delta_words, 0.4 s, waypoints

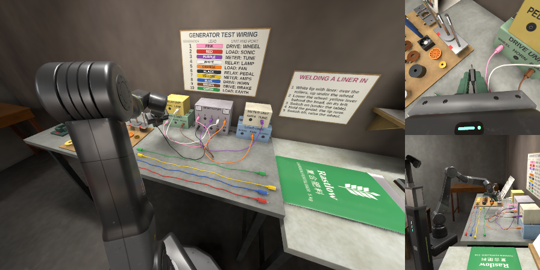R -272 396 687, -35 79 51, 83 1 56, 15. Base. Head -42 34. Camera 500, 0 57 82, 100 0 0

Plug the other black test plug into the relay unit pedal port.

R right 19 up 44 away 41 cw 26 close 15 B500500500
